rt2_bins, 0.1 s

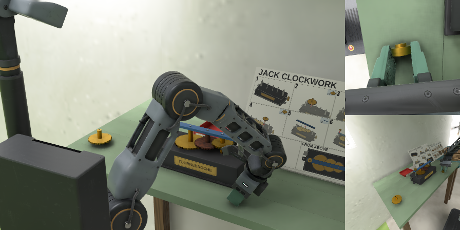R 402 -160 20, 0 51 -86, 100 1 0, 26. Base. Camera -885 -710 893, 79 46 -41, 49 -87 -3

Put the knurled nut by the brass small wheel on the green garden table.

0 128 127 133 123 128 128 255 128 128 128
